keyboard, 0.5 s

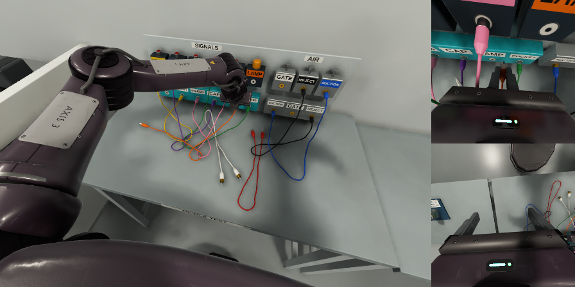R 441 202 111, 0 100 0, -97 0 24, 110. L 90 484 596, 17 77 62, 97 -1 -25, 13. Base. Head 14 52. Camera 584, 0 79 61, 100 0 0

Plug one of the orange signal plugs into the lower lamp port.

L> a33 f34 w13 x13
